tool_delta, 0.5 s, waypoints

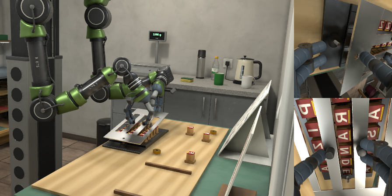R -14 350 1276, 6 99 16, -92 0 38, 50, tips 0 -34 145, 12 34 147, -12 33 146. L 49 346 1431, -16 85 -51, -25 -53 -81, 50, tips 0 34 145, 12 -33 146, -12 -33 146. Base. Camera 442, 1 19 98, 100 -5 0

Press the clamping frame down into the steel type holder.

R503499517501501501485t500508499i500494499m500494499 L495526521500494509501t500500500i500500500m500500500 B501500500
